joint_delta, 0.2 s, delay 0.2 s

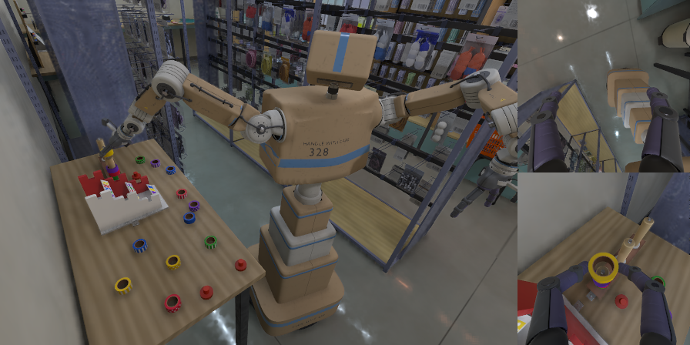R joints 23 128 -142 88 12 -9 -75, -296 -805 173, -41 -61 -67, -83 56 0, 38, tips 0 -28 146, 0 26 146. L joints 130 21 -126 76 -81 39 -134, 453 280 234, 0 0 -100, 0 -100 0, 126, tips 0 75 146, 0 -74 147. Torso joints 496. Base. Camera 758 -560 772, -74 30 -60, 34 94 5

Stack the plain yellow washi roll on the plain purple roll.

R514489491495498491502485t500510497i500484496 B500500500
